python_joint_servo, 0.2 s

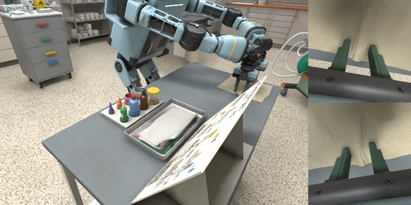R joints 96 -12 -84 34 70 -80 -42, 586 46 13, 0 -1 -100, 100 -1 0, 33. L joints 101 32 -96 70 82 -73 -51, 592 237 14, 0 1 -100, -100 1 0, 33. Torso joints 413. Base. Camera 740 -916 472, -51 67 -54, 79 62 3
right.servo_j([1.670, -0.212, -1.462, 0.599, 1.216, -1.398, -0.734])
right.gripper.move(0.033)
left.servo_j([1.763, 0.552, -1.668, 1.218, 1.433, -1.280, -0.885])
left.gripper.move(0.033)
torso.move(0.413)
base.move(0.000, 0.000, 0.000)

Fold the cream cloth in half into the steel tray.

right.servo_j([1.669, -0.215, -1.461, 0.590, 1.216, -1.396, -0.739])
left.servo_j([1.761, 0.549, -1.668, 1.213, 1.433, -1.279, -0.887])
